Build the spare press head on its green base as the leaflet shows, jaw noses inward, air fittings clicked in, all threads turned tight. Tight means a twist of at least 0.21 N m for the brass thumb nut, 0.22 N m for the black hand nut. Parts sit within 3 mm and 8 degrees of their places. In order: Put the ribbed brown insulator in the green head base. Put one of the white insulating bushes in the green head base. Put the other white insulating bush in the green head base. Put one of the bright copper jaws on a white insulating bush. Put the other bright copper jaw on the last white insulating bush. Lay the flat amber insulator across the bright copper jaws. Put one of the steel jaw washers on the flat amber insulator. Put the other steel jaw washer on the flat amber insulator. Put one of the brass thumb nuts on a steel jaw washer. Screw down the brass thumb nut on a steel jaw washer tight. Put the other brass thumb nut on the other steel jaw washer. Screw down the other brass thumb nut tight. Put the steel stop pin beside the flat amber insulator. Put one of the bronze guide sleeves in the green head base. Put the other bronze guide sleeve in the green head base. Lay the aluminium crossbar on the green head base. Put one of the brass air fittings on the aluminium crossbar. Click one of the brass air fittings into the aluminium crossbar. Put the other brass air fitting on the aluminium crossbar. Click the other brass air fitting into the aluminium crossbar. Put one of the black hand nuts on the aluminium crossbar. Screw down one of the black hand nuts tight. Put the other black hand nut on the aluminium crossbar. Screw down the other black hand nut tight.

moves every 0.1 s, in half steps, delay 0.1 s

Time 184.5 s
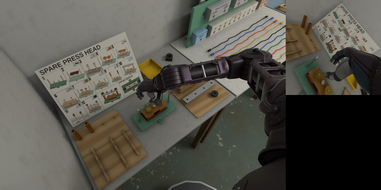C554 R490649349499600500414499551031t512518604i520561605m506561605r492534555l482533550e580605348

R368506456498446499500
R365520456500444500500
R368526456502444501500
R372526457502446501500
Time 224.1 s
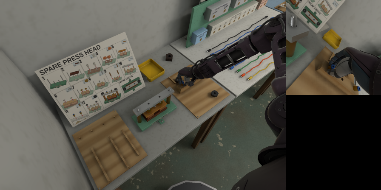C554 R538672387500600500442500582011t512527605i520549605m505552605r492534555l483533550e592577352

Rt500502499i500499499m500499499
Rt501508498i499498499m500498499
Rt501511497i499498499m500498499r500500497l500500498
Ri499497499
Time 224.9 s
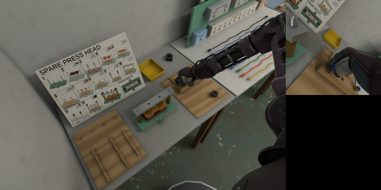C554 R538672387500600500442500582007t512529605i520547606m505550606r492534552l482533547e592577352

R498488499r500501498l500501498
R498470499
R495440496
R490412490500498500500
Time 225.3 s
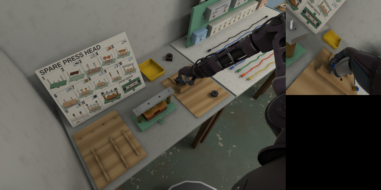C554 R538670387500600500442500582007t512529605i520547606m505549605r492535550l482534545e593575351

R476400475500494500500
R458404460500492500500e527474486
R438424443500490500500
R424452429500486500500
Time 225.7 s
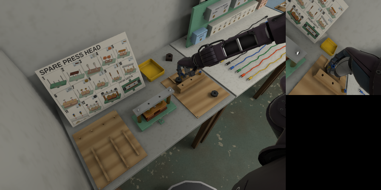C554 R534651383500600500440500580007t512529605i520547606m505549605r492535549l482534545e600567348

R415478421500484500500
R410494418499484502500
R412504422499486502500
R416508423500486500500
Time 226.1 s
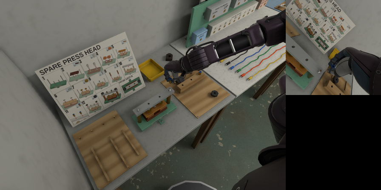C554 R517645368499600500432499573007t512529605i520547606m505549605r492535549l482534545e594571351

R421510426500486500500
R428514433500486500500
R441518446499490502500
R459520461500492500500
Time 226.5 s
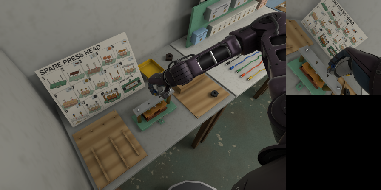C554 R501647353499600500425500566007t512529605i520547606m505549605r492535549l482534545e581580355

R478516477t500508498r500501499
R492508488502498501500
R498502496
hold
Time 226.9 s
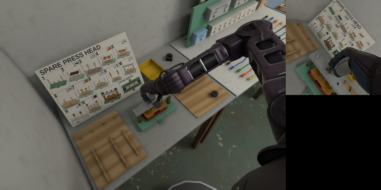C554 R495650348499600500423499564007t512529605i520547606m505549605r492535549l482534545e574585355

hold
R500500497499500502500
R500500497498500506500
R500502497499500507500
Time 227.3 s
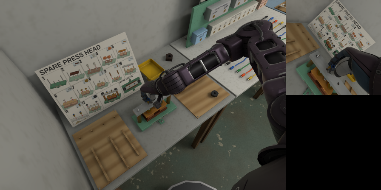C554 R495650348498600500423499564007t512529605i520547606m505550605r492536549l482534545e575585355

R501506498
R501506498
R498506499
R498504499
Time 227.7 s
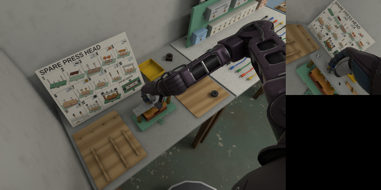C554 R495651348495600500423497564007t512529605i520547606m505550605r492536549l482534545e576585355

R500504497
R500506497
R500506497
R500508497
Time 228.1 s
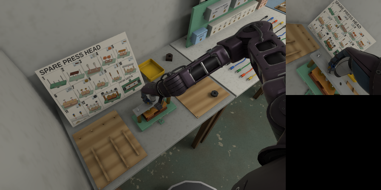C554 R495653348495600500423497564007t512529605i520547606m505550605r492536549l482534545e575586355

R501508498
R498508499
hold
R500498497
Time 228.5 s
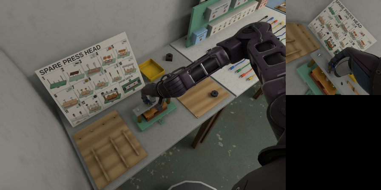C554 R495654348495600500423497564007t512529605i520547606m505549605r492536549l482534545e575586355

hold
hold
hold
hold
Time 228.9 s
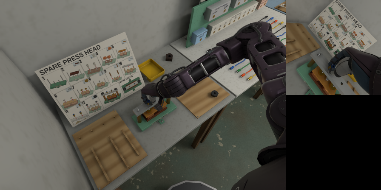C554 R495654348495600500423497564007t512529605i520547606m505550605r492536549l482534545e575586355

hold
Rt500504499i500498499m500498499
Rt500501500i500499500m500499500
Rt500498500i500502500m500502500
Rt500496500i500504500m500504500
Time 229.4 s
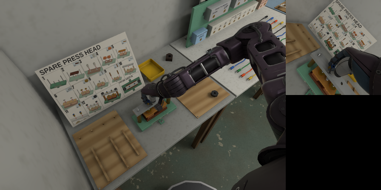C554 R495654348495600500423497564008t512528605i520547606m505550605r492536549l482534545e575586355

Rt500493500i500510500m500508500r500500501l500500501
Rt501495500i500509500r500499504l500499502
Ri500505500m500502500r500500503l501498503
Rr500500503
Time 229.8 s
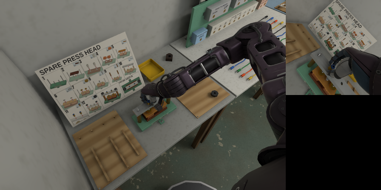C554 R495654348495600500423497564021t512522605i520555606m505557606r492535550l482534546e575586355

Rt500501500r500500502l500500501
Rl500500501
R500496500r500500501l500500501
R498492499501500498500r500500501l500500501
R498484499501500496500l500500501
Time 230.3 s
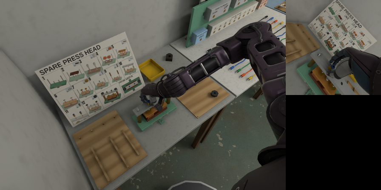C554 R495654348495600500423497564021t512523605i520557606m505556605r492535554l482532548e575586355

R498474496501500493500r500499501
R498474496499500492500
R500484497l500501501
Rr500499501
